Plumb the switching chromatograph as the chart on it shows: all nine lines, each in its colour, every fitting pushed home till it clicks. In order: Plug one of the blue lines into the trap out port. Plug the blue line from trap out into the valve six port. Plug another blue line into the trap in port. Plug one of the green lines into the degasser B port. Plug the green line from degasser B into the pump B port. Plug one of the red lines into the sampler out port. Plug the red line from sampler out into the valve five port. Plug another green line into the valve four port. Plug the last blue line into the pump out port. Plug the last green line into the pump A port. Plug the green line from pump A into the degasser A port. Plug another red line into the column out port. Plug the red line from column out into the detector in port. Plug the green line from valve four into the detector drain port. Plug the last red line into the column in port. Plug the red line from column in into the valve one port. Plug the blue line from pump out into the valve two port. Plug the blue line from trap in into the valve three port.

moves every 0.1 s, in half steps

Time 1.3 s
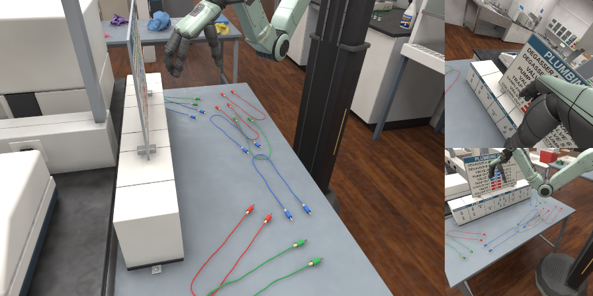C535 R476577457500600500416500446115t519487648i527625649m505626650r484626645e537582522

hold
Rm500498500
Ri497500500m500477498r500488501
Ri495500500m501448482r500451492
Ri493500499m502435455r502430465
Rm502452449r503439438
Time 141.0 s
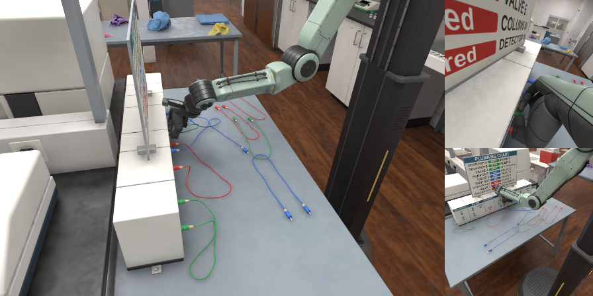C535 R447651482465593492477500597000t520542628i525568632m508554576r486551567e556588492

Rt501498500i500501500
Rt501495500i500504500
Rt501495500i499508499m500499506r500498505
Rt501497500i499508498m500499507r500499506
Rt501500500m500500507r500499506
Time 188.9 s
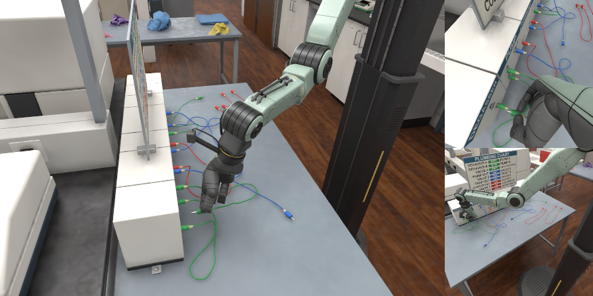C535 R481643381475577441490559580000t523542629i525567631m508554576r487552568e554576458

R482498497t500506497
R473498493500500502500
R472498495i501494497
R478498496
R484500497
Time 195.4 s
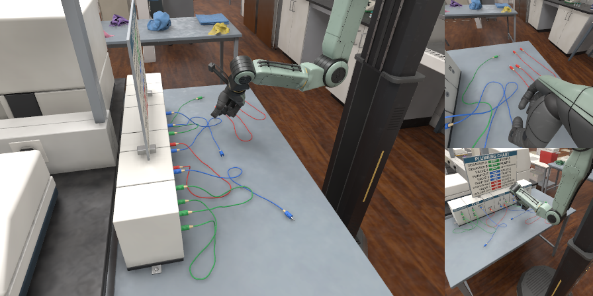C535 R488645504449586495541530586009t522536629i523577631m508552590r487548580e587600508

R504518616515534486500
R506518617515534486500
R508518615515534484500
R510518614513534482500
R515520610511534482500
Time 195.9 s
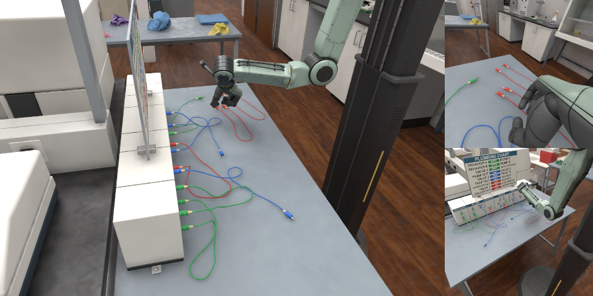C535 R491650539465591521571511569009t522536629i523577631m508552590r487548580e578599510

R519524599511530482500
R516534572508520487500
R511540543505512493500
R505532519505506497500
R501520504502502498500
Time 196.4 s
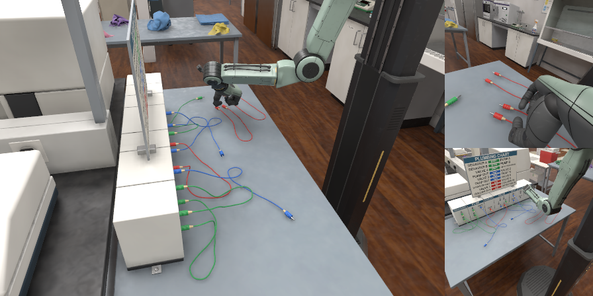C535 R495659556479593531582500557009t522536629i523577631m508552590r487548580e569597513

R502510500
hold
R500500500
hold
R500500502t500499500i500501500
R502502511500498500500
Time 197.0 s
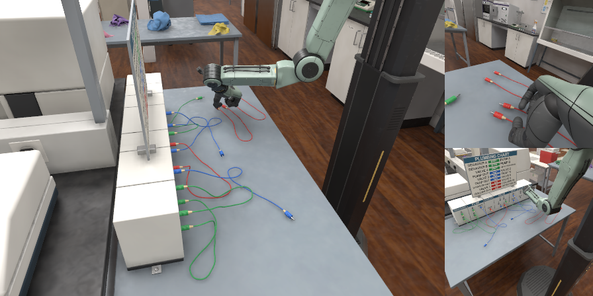C535 R495660556479593531582500557009t522536629i523577631m508552590r487548580e569597513

R506504523500494500500
R509504538500490500500
R510508545500488500500
R509518540500490500500
R507526530502492500500
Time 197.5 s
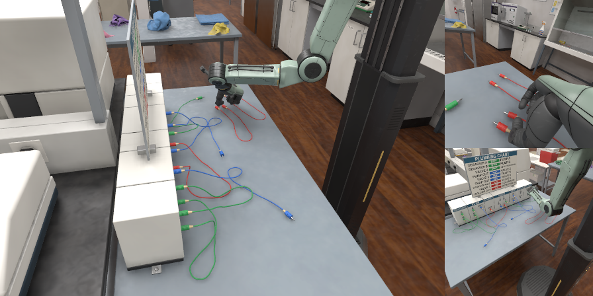C535 R497663566477593529577500563010t522535628i523577631m508552590r487548580e573598514

R503534515
R501534504
R500524500
R500514500t500502500i500498500
R500506500t500505500i501495500
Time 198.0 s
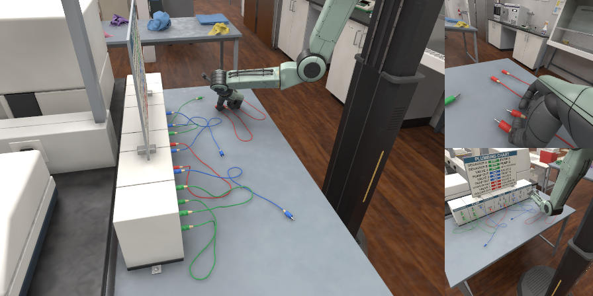C535 R498670568476593529576499565010t522535628i523577631m508552590r487548580e573598515

R500504500
Ri501495500
R500500500i500495500
Ri500495500
Rt500502500i500495500
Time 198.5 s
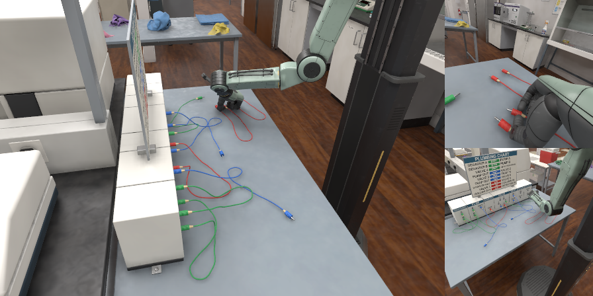C535 R498670568476593529576499565001t522540629i524570631m508552590r487548580e573598515

Rt500499500i500499500
Rt500502499i500498499m500500499r500500499
Rt500506498i501494497m500500496r500500497
Rt501508497i502493496r500500496
Ri501493497m500500496
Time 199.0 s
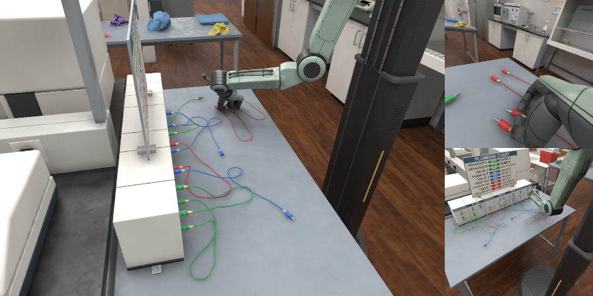C535 R498670568476593529576499565000t522541628i525567630m508553587r487548577e572598515

R500498500t501509496i501491496m500500496r500500496
R500494500t501508497i501492497m500500496
R500484500t501505498i501495498m500500496r500500497
R500472500m500500496r500501497
R497458495498496502500m500500496r500501497
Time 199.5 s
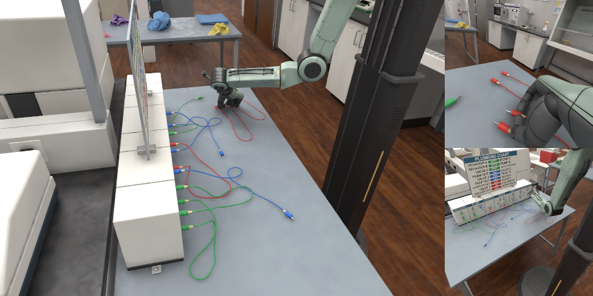C535 R498667568476593529576499565000t522541629i525567631m508553581r487548572e573598515

R488446490498490502500m500500496r500501497
R468446474499476504500m500501497r500501497
R445454456497458506500t501507497i501494497r500501498
R426464438497446506500t501508497i501493496m500501499r500502498
R415472428497438506500i501492496
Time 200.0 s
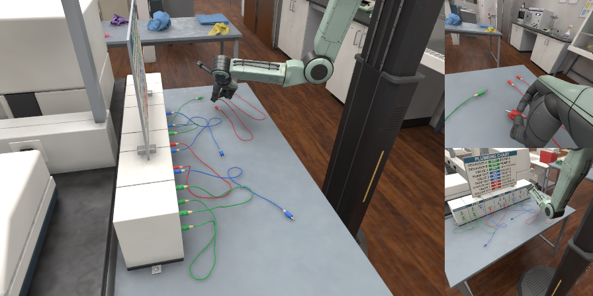C535 R488655560467592520559503581000t522542629i525567631m508554576r487550568e578599512

R412480425500434502500t501509496i502491495
R410486425502434500500t501510495
R409492427504440499500
R411500431505444497500
R421512443504456499500
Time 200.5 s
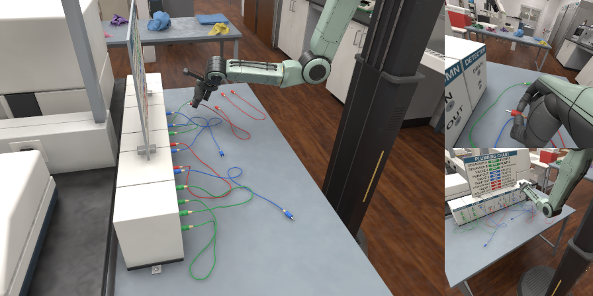C535 R462651537463593499499501600000t522542629i525567631m508554576r487551567e573598510

R434526462502474500500
R451530479500488500500
R469522490
R486512498
R496504499
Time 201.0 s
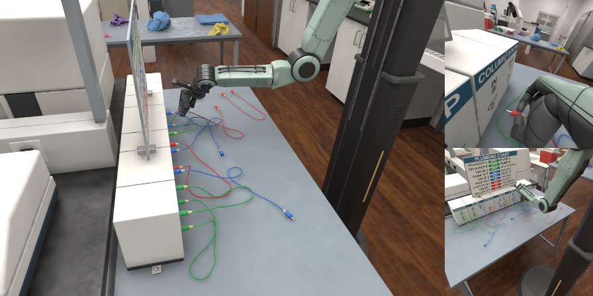C535 R450657532464593495487500599000t522542629i525567631m508554576r487551567e564595509

hold
hold
R494500499
R486500498500502502500
R477500494
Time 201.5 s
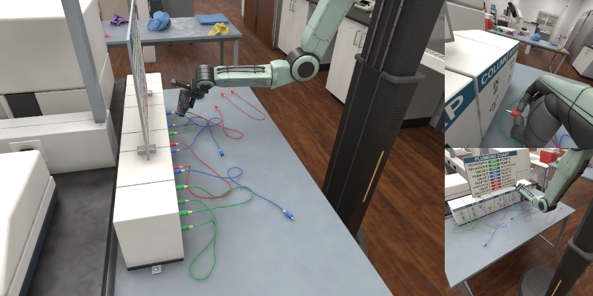C535 R448657531463593495488500599000t522542629i525567631m508554576r487551567e562595509

R471500493500502500500
R473498493
R483500495
R489500496
R490500498
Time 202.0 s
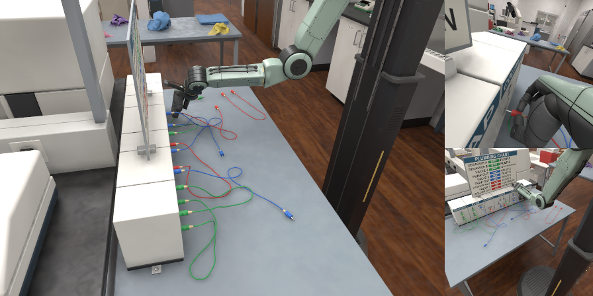C535 R442657530463593496489500599000t522542629i525567631m508554576r487551567e556593508

R492500499
R494498499
hold
hold
hold
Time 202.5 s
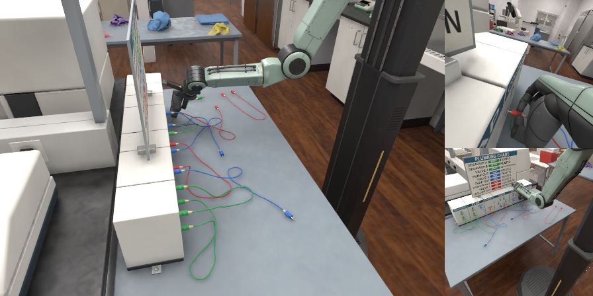C535 R441657530463593496489500599000t521542629i525567631m508554576r487551567e555592508

R498500500500496500500t504516492i503485491m500500501r500500501
R496500499500494500500t504522487i504479486
R492500499t505523487
R489498496500498502500m500500499
R483498493i505478485r500500499
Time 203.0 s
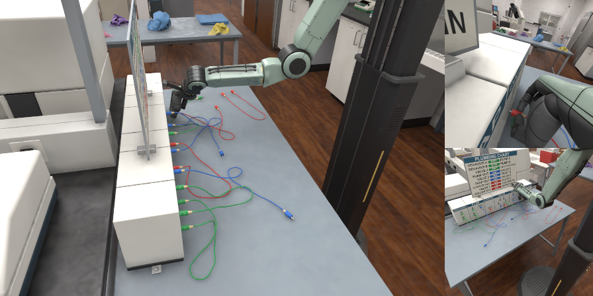C535 R441657529463593495486500599000t522543628i525567631m508554577r487552568e555592508

R479498492
R475496492
R473496491
hold
R483496493
hold
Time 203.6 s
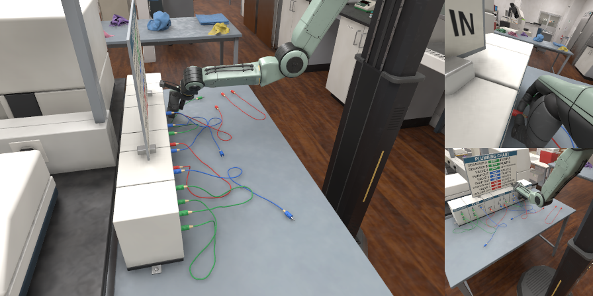C535 R439657529463593495486500599000t521543628i524567631m508554576r487551567e552591508

hold
Rt502512494i502488493
Rt500499500i500499500
R485496493i500501500
hold
Rt500498500i500500499
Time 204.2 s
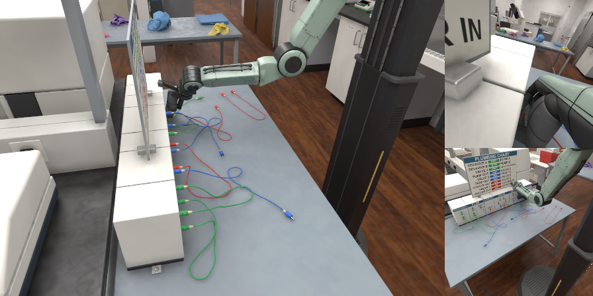C535 R437656528463593495486500599000t520542628i524569632m508554576r487551567e551590508

Rt500498500
Rt500495500i499504499m500500501r500500501
Rt501496500i499507499m500499506r500498506
Ri499507499m500498509r500497508
Rt501500501m500498509r500497508
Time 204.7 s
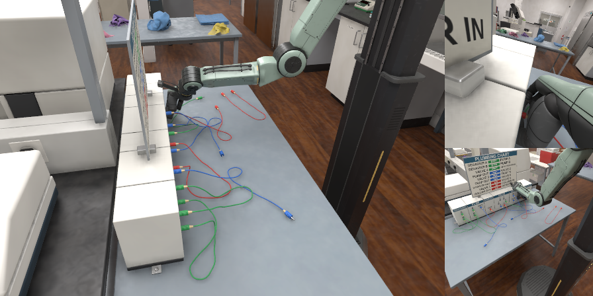C535 R437656528463593494485500599007t521538628i524575630m508552581r487549572e551590508

Rt502500501m499500507r500499506
R504500501t502501500i500498499m499501505r500500504
R508500501t502504498i501495498m500501500r500501500
R510498502t501507497i501492497m500500496r500500496
R513490504t501509496i502491496r500500496
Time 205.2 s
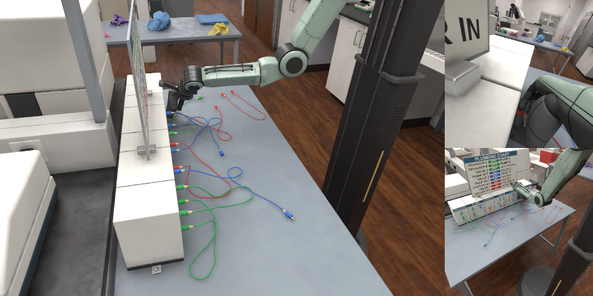C535 R438656528463593494485500599004t522540627i524574629m508553587r487549578e552591508

R521476506t500496502i500502502m500500503r500500503
R533462508500502500500t500492503i499506503m500499504r500500505
R550454513498508500500t499491503
R569460524496520501500m500501502
R586476540491538503500
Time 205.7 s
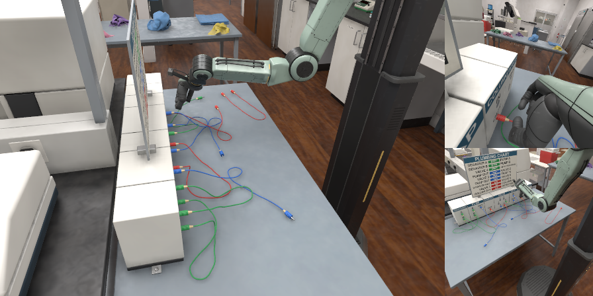C535 R447647531462592495490501599007t522537628i524575630m508551588r487548580e563595509

R597494550491554505500m500501501
R602506555491564503500
R602516555494570501500
R600522556498572498500
R598526554501570492500
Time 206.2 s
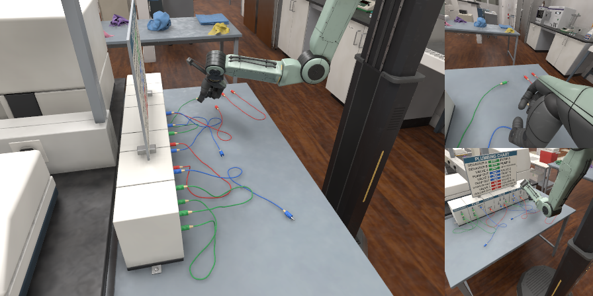C535 R477648547461591513549509587009t522536628i524576630m508553589r487549580e573598511

R593532551506568489500
R576538542506556489500
R552546528506538491500
R530544515503522492500
R511532506
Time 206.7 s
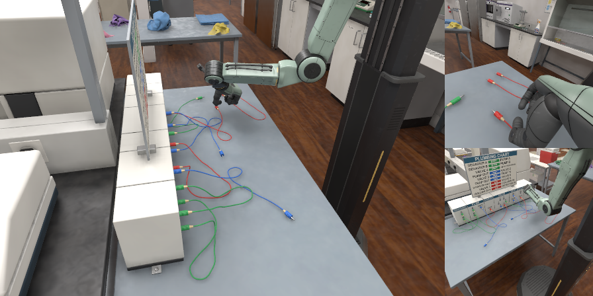C535 R495659557477593530581501558009t522536628i524576630m508553589r487549580e571597513

R502518500500504498500
hold
hold
hold
R492502511500510500500
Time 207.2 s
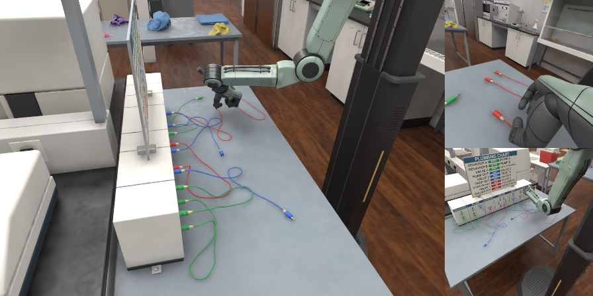C535 R495661557479593531583500556009t522536628i524576630m508553589r487549580e569597513

R482506523500520500500
R470514531500528500500
R467520535500532498500
R474526530500526498500
R486534520500514500500
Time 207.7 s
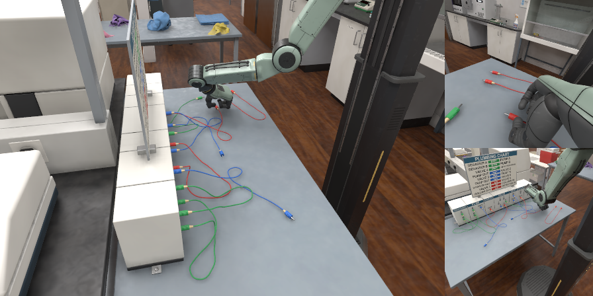C535 R488667565487593536594499535009t522536628i524576630m508553589r487549580e550590517

R496532509
R500522502
R500512500t500503500i500497500
R500506500t500505500i500495500
R500504500498500500500
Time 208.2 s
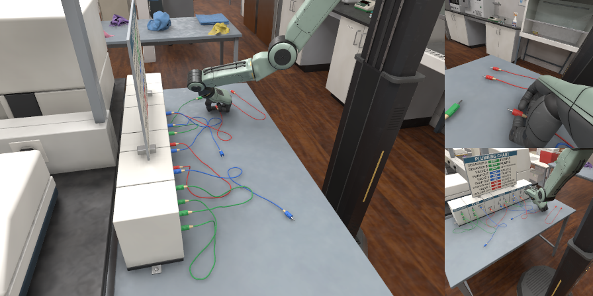C535 R488671566487592536594500534004t522539628i524573630m508553589r487549580e546588519

Ri501495500
Ri501495500
Ri501495500
Rt500498500i500500499
Rt500501499i500498498m500500498r500500498
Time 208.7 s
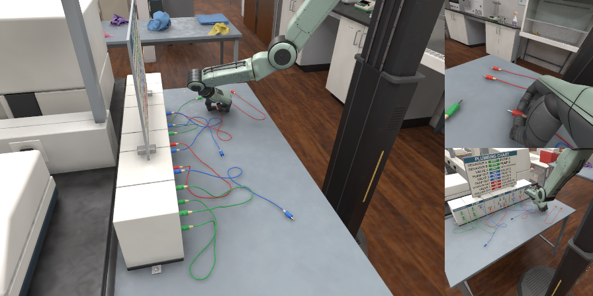C535 R488671566487593535594500534001t523540628i525569630m508553589r487549580e546588519

Rt500504498i500496497m500500496r500500496
R502500500t501507497i501493496
R502496500t501507497m500500496r500500496
R502486500t501507498i501494498m500500496r500500497
R500472500t500504499i500497499m500500496r500500497
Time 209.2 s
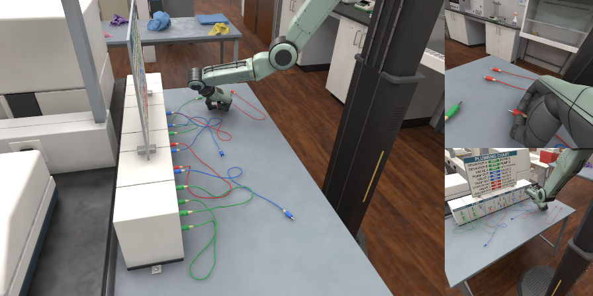C535 R488669566487593535594500534000t523542627i525568630m508553583r487549574e547588519

R496458499500496502500t500503500i500497500m500500496r500501497
R488446500497490506500m500500496r500501497
R476448498496476511500i501496498r500501497
R460456497493458517500t501505498i501495497m500500497r500501497
R451466491493442517500t501506497i501494497m500501497r500501497
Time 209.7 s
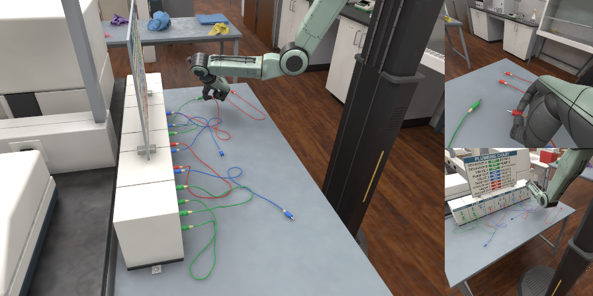C535 R481656565471592525583511555000t522541628i525567630m508553578r487550569e557593517

R445474488495434515500t501507497i501494497r500501498
R444480486498428510500t501508496i501493496r500501499
R442482486503426505500
R439484487508426501500t502509496i502491496
R433488488513428498500
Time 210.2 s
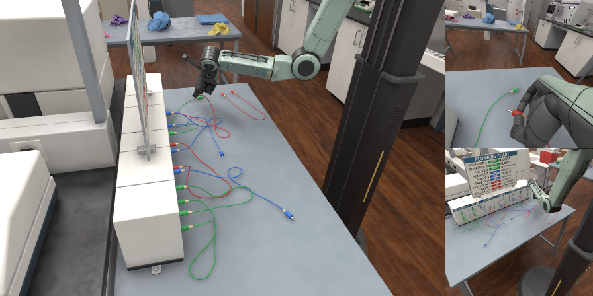C535 R464651560459591501530512595000t522542628i525567630m508554576r487551568e567596515

R433494488515432497500
R433502488517438495500
R439514487515452495500
R446526486511472498500
R455528490504486501500
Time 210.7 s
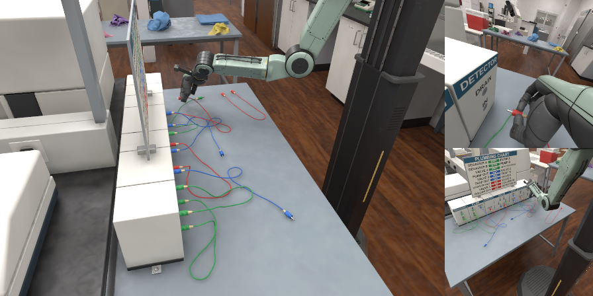C535 R448654557464593495488500599000t523542628i525567630m508554576r487551568e562595516

R471522493
R487512496
R494504499t501508497i501493497
Rt501505498i500496498m500500499r500501499
Ri500497499
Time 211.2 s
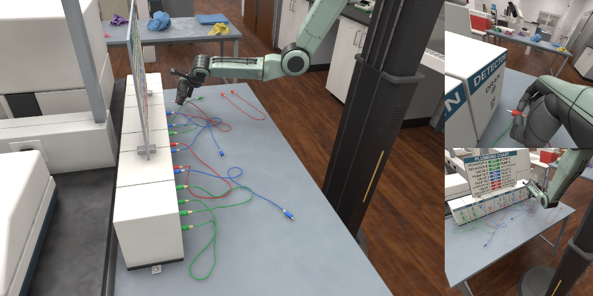C535 R445657556464593495486500599000t523542628i525567631m508554576r487552567e558593517

Rt501504498
R496500497
R492500497i500496498m500500501r500500501
R483500495502502502500
R471502493
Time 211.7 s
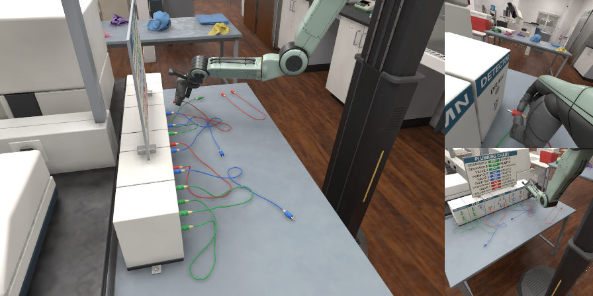C535 R443657556463593495487500599000t523542628i524567631m508554576r487552567e556593517

R469502492500502502500
R474500495t500505498i501495497
R482500497i501495498
R488498498
R492498499
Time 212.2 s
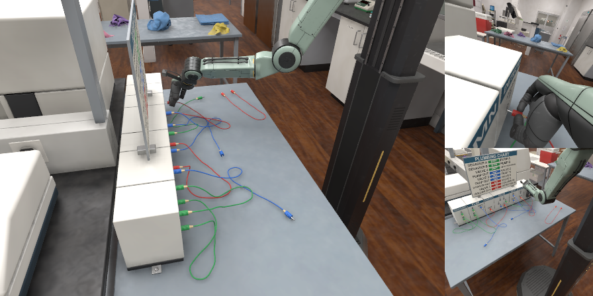C535 R436657554462593496488500599000t523542628i525567631m508554576r487552568e550590517

R492498499
hold
Ri501495497
Rt501506498i501494497
Rt501507497i501493496
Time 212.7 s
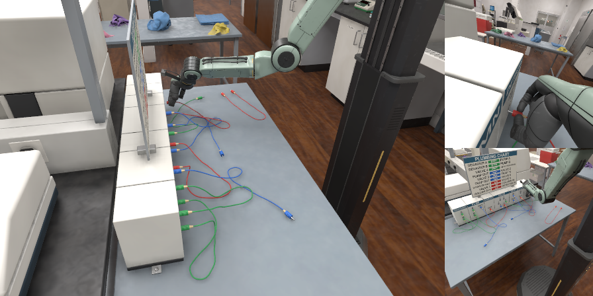C535 R436657554462592496488500599000t522542628i525567631m508554576r487552568e549589517

Rt502508497
R498500500500498500500t503514493i503487492m500500501r500499501
R498498500500494500500t503521489i504481487
R496498499t504523487i504479485r500499500
R491498496i502477484m500500499r500500499
